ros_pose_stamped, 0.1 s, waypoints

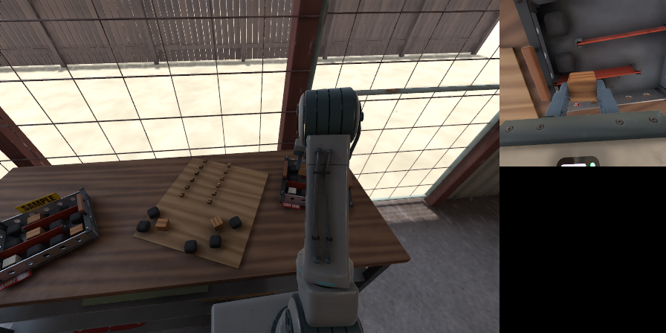R 589 -168 991, -1 1 -100, -41 -91 0, 38. Base. Camera 6 138 1564, 73 -10 -68, -13 -99 0
pose: {position: {x: 0.5893, y: -0.1682, z: 0.9911}, orientation: {x: -0.978, y: 0.207, z: 0.006, w: 0.002}}
gripper: {position: 0.0382}
base: {forward: 0.0000, left: 0.0000, turn_left: 0.000}

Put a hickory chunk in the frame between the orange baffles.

pose: {position: {x: 0.5959, y: -0.1943, z: 0.9711}, orientation: {x: -0.980, y: 0.199, z: 0.004, w: 0.000}}
gripper: {position: 0.0350}
base: {forward: 0.0001, left: 0.0000, turn_left: 0.000}
